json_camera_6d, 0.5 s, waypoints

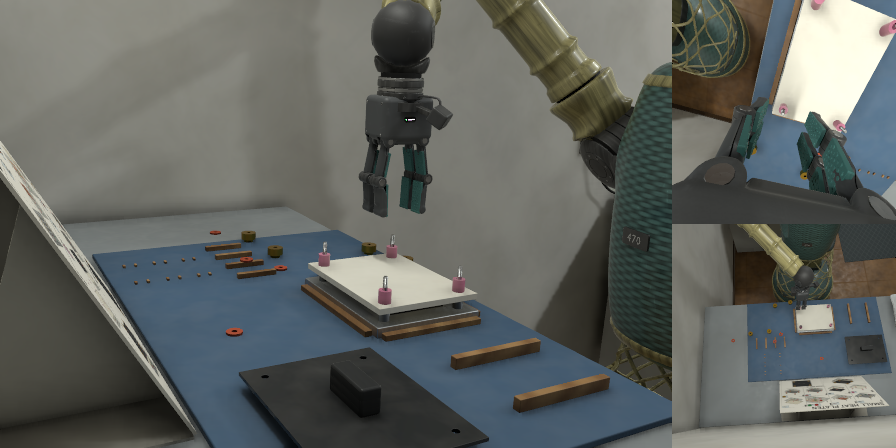R 83 -34 1018, -3 97 25, -88 9 -46, 50. Base. Camera 342, 3 -97 -24
{"arm": {"position": [0.083, -0.034, 1.018], "rotation": [0.469, 0.232, -0.852, -0.882, 0.087, -0.462], "gripper": 0.050}, "base": [0.000, 0.000, 0.000]}

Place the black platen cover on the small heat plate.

{"arm": {"position": [0.021, -0.024, 0.844], "rotation": [0.534, 0.305, -0.788, -0.831, 0.016, -0.557], "gripper": 0.050}, "base": [0.000, 0.000, 0.000]}
